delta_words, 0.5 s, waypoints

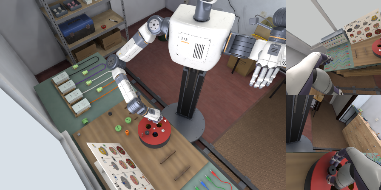R -1 1076 579, -1 100 0, 100 1 2, 31, tips 15 24 124, 24 69 125, 6 70 125, -10 40 66, -21 39 60. L 422 609 523, 0 100 0, 46 0 89, 96, tips 15 12 123, 21 -106 124, 4 -106 125, -13 -107 122, -28 -104 102. Base. Camera 1177, -5 81 58, 100 7 0

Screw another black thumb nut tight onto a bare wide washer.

R right 1 up 1 ccw 39 tipright 1 close 10t500501500i500490500m500490500r500500500l500500499 L right 1 B500500500
